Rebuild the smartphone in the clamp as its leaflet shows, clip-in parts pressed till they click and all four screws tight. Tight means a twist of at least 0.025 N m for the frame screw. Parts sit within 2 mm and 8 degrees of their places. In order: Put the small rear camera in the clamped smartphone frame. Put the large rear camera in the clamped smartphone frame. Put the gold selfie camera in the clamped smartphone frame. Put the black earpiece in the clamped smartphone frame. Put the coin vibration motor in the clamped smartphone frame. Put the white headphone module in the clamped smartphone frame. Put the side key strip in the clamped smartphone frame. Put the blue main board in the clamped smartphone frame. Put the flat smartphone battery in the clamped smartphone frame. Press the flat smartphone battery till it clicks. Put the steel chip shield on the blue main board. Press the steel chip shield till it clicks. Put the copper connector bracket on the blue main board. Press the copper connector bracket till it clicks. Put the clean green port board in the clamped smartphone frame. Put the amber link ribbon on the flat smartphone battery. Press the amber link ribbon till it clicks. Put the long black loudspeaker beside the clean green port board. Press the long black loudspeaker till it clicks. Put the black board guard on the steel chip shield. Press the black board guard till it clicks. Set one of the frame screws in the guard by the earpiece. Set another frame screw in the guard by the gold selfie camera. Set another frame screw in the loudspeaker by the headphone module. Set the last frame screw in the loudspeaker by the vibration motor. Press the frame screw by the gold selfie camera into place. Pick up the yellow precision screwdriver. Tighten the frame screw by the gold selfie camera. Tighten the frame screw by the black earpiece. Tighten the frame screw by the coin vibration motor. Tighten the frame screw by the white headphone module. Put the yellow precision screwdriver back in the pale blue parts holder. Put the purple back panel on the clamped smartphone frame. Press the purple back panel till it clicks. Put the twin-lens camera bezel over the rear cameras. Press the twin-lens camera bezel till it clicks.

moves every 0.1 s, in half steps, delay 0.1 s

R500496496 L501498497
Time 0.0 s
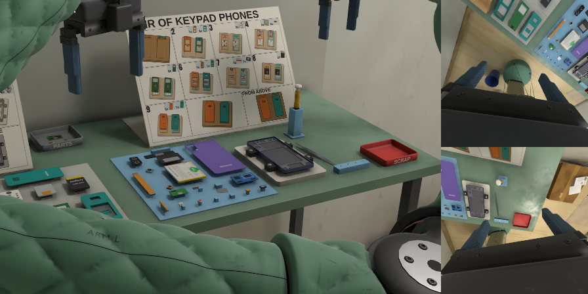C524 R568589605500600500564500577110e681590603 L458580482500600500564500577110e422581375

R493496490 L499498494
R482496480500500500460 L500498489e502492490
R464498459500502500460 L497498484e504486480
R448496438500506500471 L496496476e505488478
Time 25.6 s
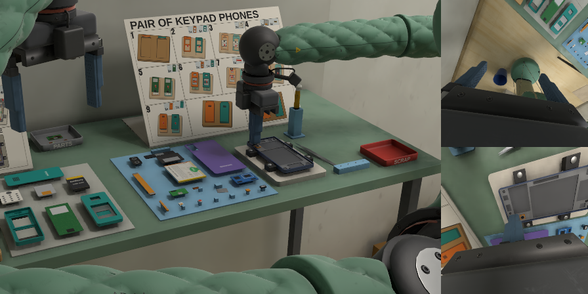C524 R522646580500600499545499411000e645591612 L448580446500600500564500577110e434575331

hold
R499500498
hold
R500500496
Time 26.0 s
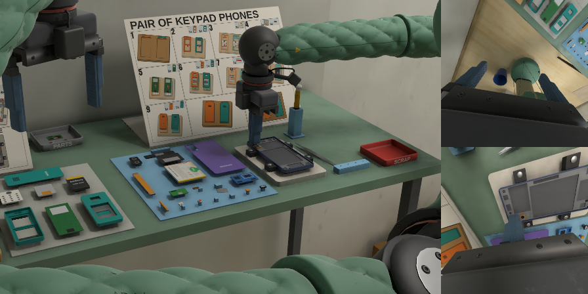C524 R522646580500600499545499411000e644591612 L448580446500600500564500577110e434575331

hold
R503500497
hold
R505500498
R504498500
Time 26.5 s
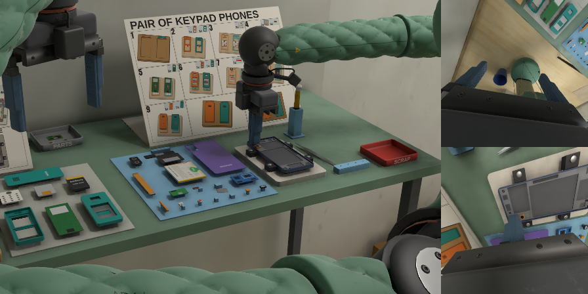C524 R522646579500600499545499411000e645591612 L448580446500600500564500577110e434575331

hold
R501498502
R500498500
hold
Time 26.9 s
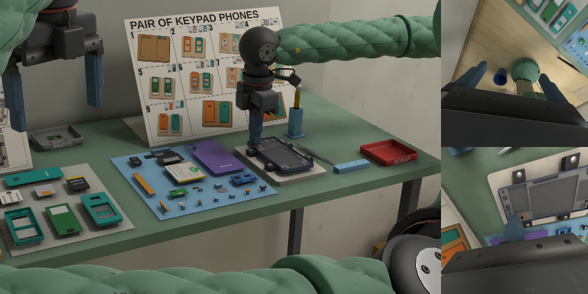C524 R522646580500600499545499411000e645591612 L448580446500600500564500577110e434575331

hold
R502488499e491492500
R502478495500498500516
R500470476500486500500
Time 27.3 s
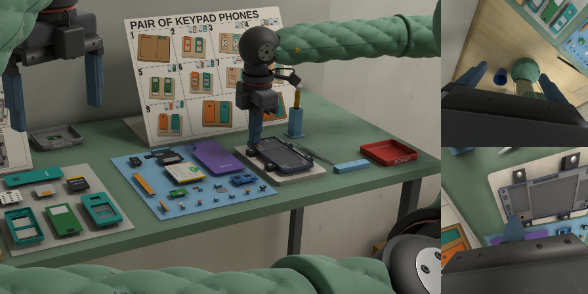C524 R522644579500600499546499411000e645589612 L448580446500600500564500577110e434575331

R498468457500472500500
R495474445500456500500
R495484439500444500500
R496494436500440500500e459496501
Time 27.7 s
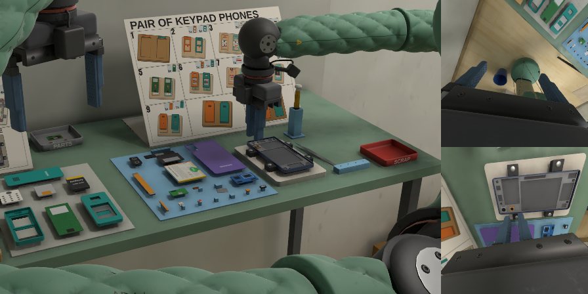C524 R521640570500600499567499425016e640588612 L448580446500600500564500577110e434575331

R497496435500440500500e461492500
R498496437500440500500e458494499
R497498440500440500500
R496498438498440501500
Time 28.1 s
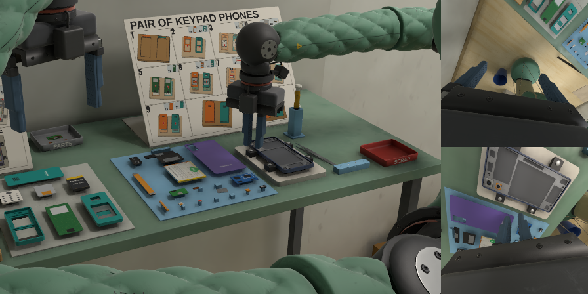C524 R520639556500600500593500463016e632586612 L448580446500600500564500577110e434575331

R496498438498440501500
R496498438500440500500e451500498
R496502438499440498500e448498497
R496504436499440498500e446500496
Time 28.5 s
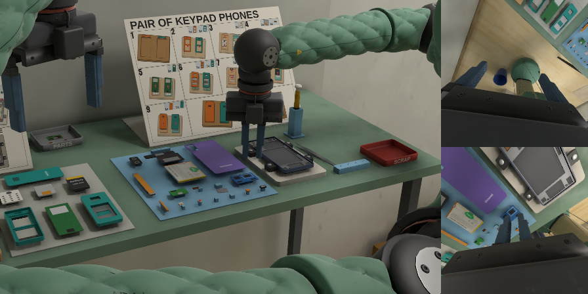C524 R518639541501600500599499515016e622585611 L448580446500600500564500577110e434575331

R498510442500446500500
R499516450500458500500
R501522462500474500500
R502524479498488501500
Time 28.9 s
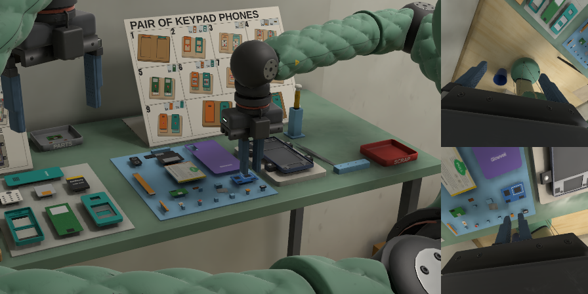C524 R517643531501600501590499544016e613587610 L448580446500600500564500577110e434575331

R501520493498496501500
R502514499
R503508501
hold
